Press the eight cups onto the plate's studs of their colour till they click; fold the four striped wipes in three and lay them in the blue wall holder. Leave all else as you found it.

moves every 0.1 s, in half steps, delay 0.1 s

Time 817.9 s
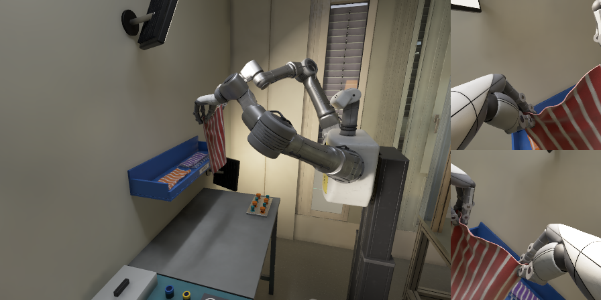C516 R493535566474597501404474508000t517544635i524555636m507551635r489552632e610492610 L475545522477592532589534468000t517457636i528448635m507446637r489449631e534538417

R486506465502496512500t503524490 L495472453480496511500t503474490
R487506466502496512500t503524490e472514499 L492474458482496510500t503474490
R489506472501498510500t503524490e472516503 L495478466484498509500t503474490
R490504482501498508500t503524490e477510499 L496484476488498508500t503474490
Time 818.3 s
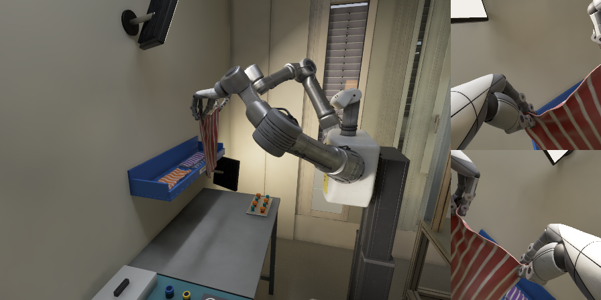C516 R490537559466594502406466505000t517544635i524555636m507551635r489552632e607493607 L473540512469593520587536465000t517457636i528448635m507446637r489449631e537536414

R493502485500498506500t503524490 L501486483492498507500t503474490
Rt503524490 L503492491t503474490
R505498496499500503500t503524490 L505494496498500501500t503474490
Rt503524490 Lt503474490
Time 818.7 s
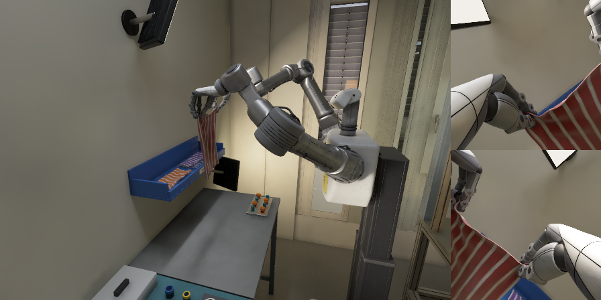C516 R488537556463593502407463505000t517544635i524555636m507551635r489552632e604493607 L472538508466593515586538464000t517457636i528448635m507446637r489449631e538535413

Rt503524490 L503498503t503474490
Rt503524490 Lt503474490
Rt503524490 Lt503474490
R503498503t503524490 Lt503474490
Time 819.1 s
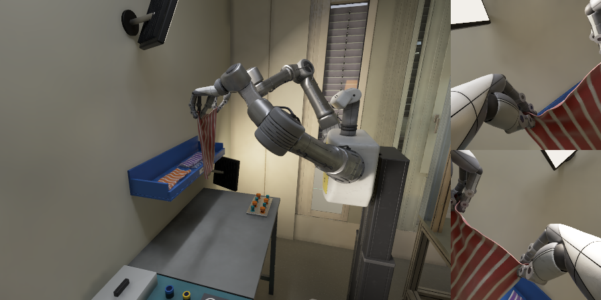C516 R488537556463593502407463505000t517543635i524555636m507551635r489552632e604494607 L472538508466593515586537464000t517457636i528448635m507446637r489449631e538535413

R503498503t503524490 L505498503t503474490
Rt503524490 Lt503474490
Rt503524490 Lt503474490
Rt503524490 L503498503t503474490
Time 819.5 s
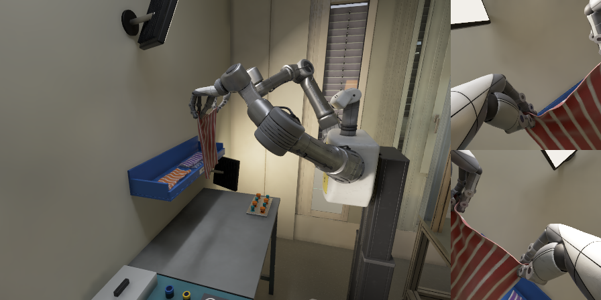C516 R488537556463593502407463505000t517543635i524555636m507551635r489552632e604494607 L472538508466593515586537464000t517457636i528448635m507446637r489449631e538535413

Rt503524490 Lt503474490
Rt503524490 Lt503474490
Rt503524490 Lt503474490
Rt503524490 Lt503474490
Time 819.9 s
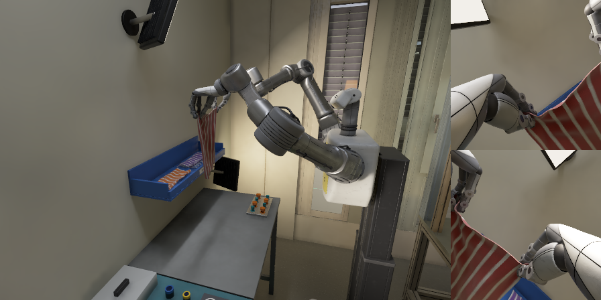C516 R488537556463593502407463505000t517543635i524555636m507551635r489552632e604494607 L472538508466593515586537464000t517457636i528448635m507446637r489449631e538535413

Rt503524490 Lt503474490
Rt503524490 Lt503474490
Rt503524490 Lt503474490
Rt503524490 Lt503474490
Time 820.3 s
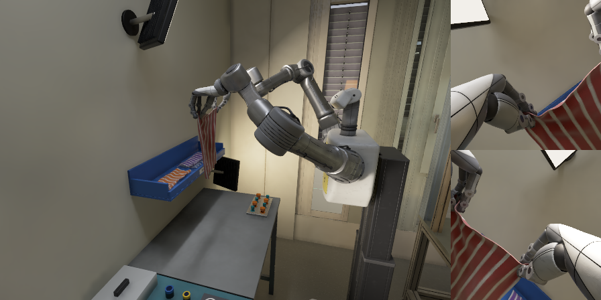C516 R488537556463593502407463505000t517543635i524555636m507551635r489552632e604494607 L472538508466593515586537464000t517457636i528448635m507446637r489449631e538535413

Rt503524490 Lt503474490
Rt503524490 Lt503474490
Rt503524490 Lt503474490
Rt503524490 Lt503474490
Rt503524490 Lt503474490
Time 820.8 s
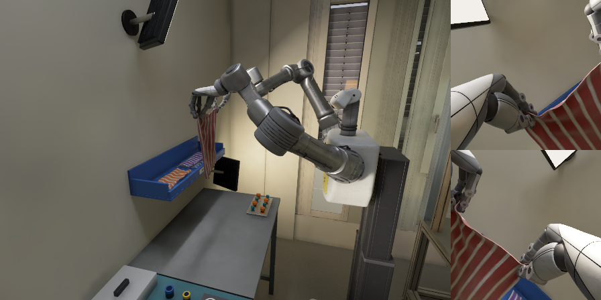C516 R488537556463593502407463505000t517543635i524555636m507551635r489552632e604494607 L472538508466593515586537464000t517457636i528448635m507446637r489449631e538535413

Rt503524490 Lt503474490
R496498506501500502500t503524490 L496498506501500502500t503474490
R481498513501500504500t503524490 L478496511501500504500t503474490
R461498521501500508500t503524490 L458496518503500508500t503474490
R444498529501500510500t503524490e463522502 L441498524504500511500t503474490
R437500532499500511500t503524490e460524499 L433498527504500511500t503474490
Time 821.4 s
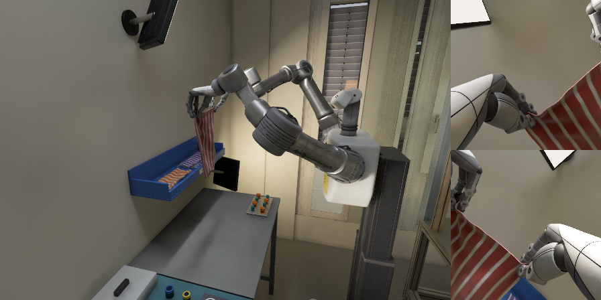C516 R483537558460592502408460505000t517543635i524555636m507551635r489552632e601495607 L467537510464592516585540465000t517457636i528448635m507446637r489449631e536536415

R435500532500500513500t503524490e456528500 L431498527504500511500t503474490
R438498529500500513500t503524490e454530502 L433496527504500513500t503474490
R439498527502500512500t503524490e451532499 L435498526504500513500t503474490
R437500527502500512500t503524490e449536498 L435500526504500511500t503474490
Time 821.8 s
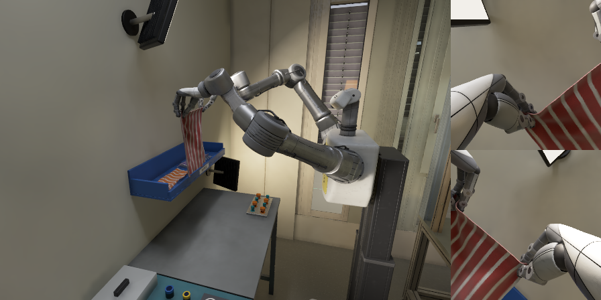C516 R469537564454589503411454504000t517543635i524555636m507551635r489552632e593500607 L452537515457589518582546466000t517457636i528448635m507446637r489449631e530539422

R435502526499500511500t503524490e448540496 L432502525503500509500t503474490
R433504527499500511500t503524490e447542492 L430504525503500509500t503474490
R435504526499500511500t503524490e446544490 L430504525504500511500t503474490
R435504526500500513500t503524490e446546490 L430504525506500511500t503474490
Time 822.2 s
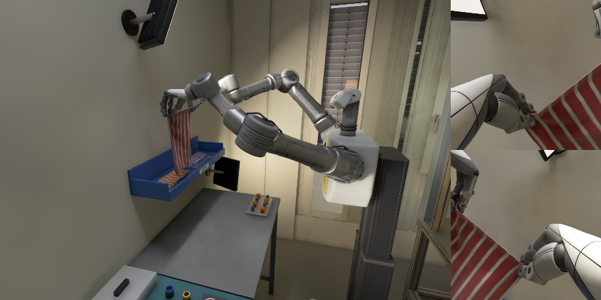C516 R454538569448586503414448504000t517543635i524555636m507551635r489552632e584507606 L437538520452586520579552466000t517457636i528448635m507446637r489449631e524542431

R437506525499500511500t503524490 L432508525506500511500t503474490
R437514525501500510500t503524490 L436514523503500509500t503474489e475522552
R440524522501500510500t503524490 L437522525503500509500t503474489e476524554
R444528521501500508500t503524490 L442524523503500508500t503474490
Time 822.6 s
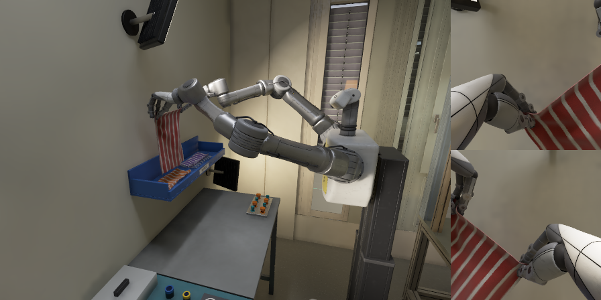C516 R440540574443582503418443504000t517543635i524555636m507551635r489552632e574515603 L421540525447582522575557468000t517457636i528448635m507446637r489449631e519546440

R452526520501500508500t503524490 L447526520503500508500t503474490
R463520516t503524490 L461520515t503474490
R477514512500500506500t503524490 L474514511t503474490
R490506508t503524490 L487504506501500504500t503474490
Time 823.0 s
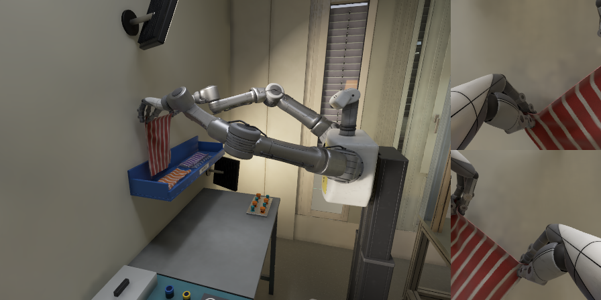C516 R428546578440580504420440504000t517543635i524555636m507551635r489552632e566525601 L409546529445580523573560468000t517457636i528448635m507446637r489449631e516550448

R501502504t503524490 Lt503474490
Rt503524490 Lt503474490
Rt503524490 Lt503474490
Rt503524490 Lt503474490
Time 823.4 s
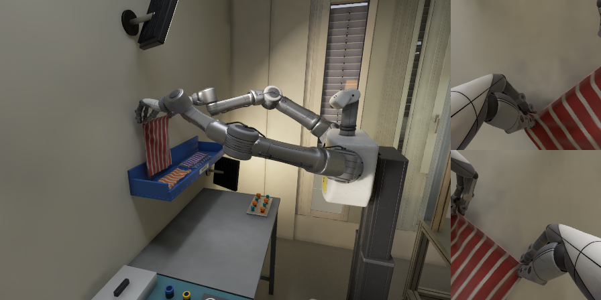C516 R426546578439579504421439504000t517543635i524555636m507551635r489552632e564527601 L407546530443579524572561469000t517457636i528448635m507446637r489449631e515551450

Rt503524490 Lt503474490
Rt503524490 Lt503474490
Rt503524490 L505498503t503474489
Rt503524490 Lt503474489
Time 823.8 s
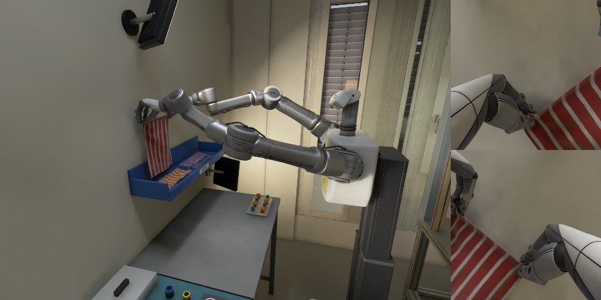C516 R426547578439579503421438504000t517543635i524555636m507551635r489552632e564527601 L407547530443579524572561469000t517457636i528448635m507446637r489449631e515551450

Rt503524490 Lt503474490
Rt503524490 Lt503474490
R507500502t503524490 Lt503474490
Rt503524490 Lt503474490
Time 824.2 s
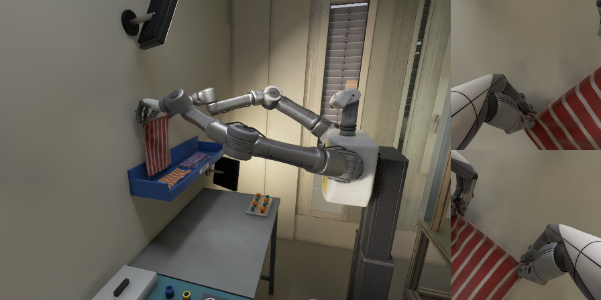C516 R426546578438579503421438504000t517543635i524555636m507551635r489552632e564527601 L407546530443579524572562469000t517457636i528448635m507446637r489449631e515551450

Rt503524490 Lt503474490
Rt503524490 Lt503474490
Rt503524490 Lt503474490
Rt503524490 Lt503474490
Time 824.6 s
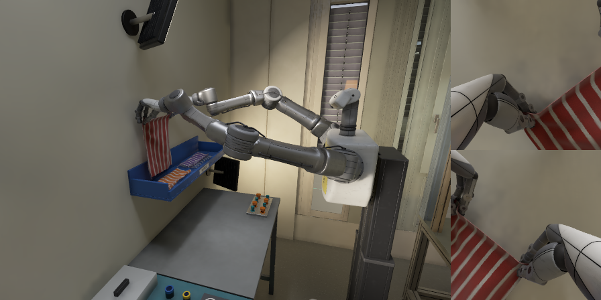C516 R426547578439579503421438504000t517543635i524555636m507551635r489552632e564527601 L407547530443579524572561469000t517457636i528448635m507446637r489449631e515551450

Rt503524490 Lt503474490
Rt503524490 Lt503474490
Rt503524490 Lt503474490
Rt503524490 Lt503474490
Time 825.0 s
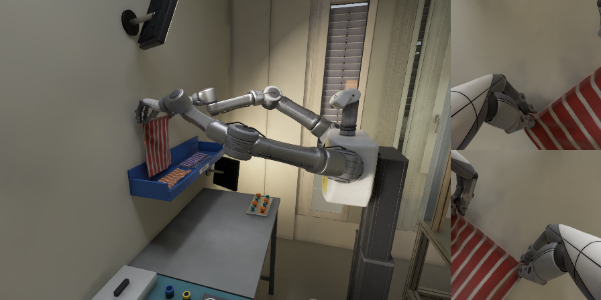C516 R426547578439579503421438504000t517543635i524555636m507551635r489552632e564527601 L407547530443579524572561469000t517457636i528448635m507446637r489449631e515551450

Rt503524490 Lt503474490
R507504502t503524490 L506504500t503474490
R509512501t503524490 L508512499t503474490
R511522501499500498500t503524490 L508522499500498500500t503474490
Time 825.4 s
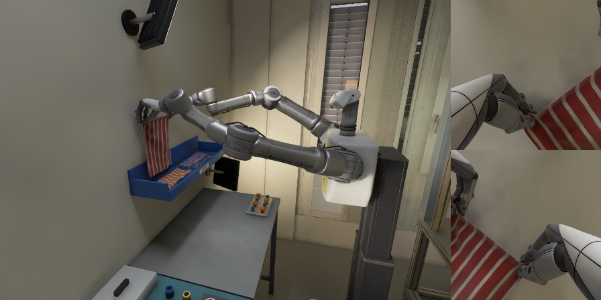C516 R426547578439579503421438504000t517543635i524555636m507551635r489552632e564528601 L407547530443579524572562469000t517457636i528448635m507446637r489449631e515552450

R513532500t503524490 L511532501499498498500t503474490
R516538499499500496500t503524490e495514510 L516538499499500496500t503474489
R522538497498500494500t503524490e499508509 L525536494498500494500t503474489
R532530494499500492500t503524490e504496505 L535528491497500491500t503474490
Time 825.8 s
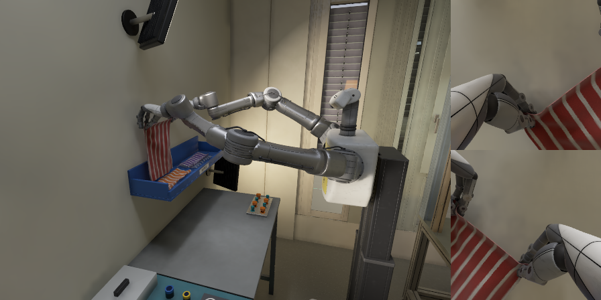C516 R428553578440580503420440504000t517543635i524555636m507551635r489552632e564529604 L409554529444580523573560469000t517457636i528448635m507446637r489449631e515555447

R542522488500500487500t503524490e511484501 L546520487496500487500t503474490
R548516486499500485500t503524490e515474493 L552514485493500485500t503474490
R549516488499500484500t503524490 L553514487493500485500t503474490
R547520489499498484500t503524490 L549518488493500485500t503474490e508486485
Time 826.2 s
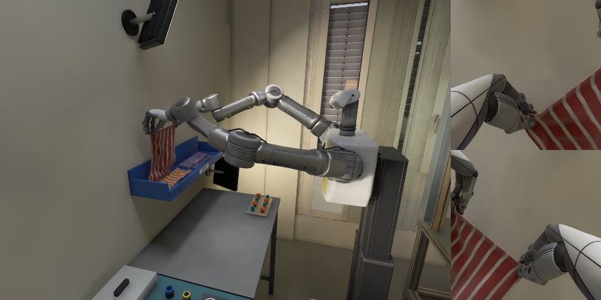C516 R434559576446584503416446505000t517543635i524555636m507551635r489552632e568525606 L417559526450584521578554468000t517457636i528448635m507446637r489449631e516555440

R541526491499500484500t503524490 L543524490494500487500t503474490e509488482
R537532492499500485500t503524490 L541528491494500487500t503474490
R537534490500500487500t503524490 L539532491496500489500t503474490
R537534490501500489500t503524490 L541534491496502489500t503474490i493512495
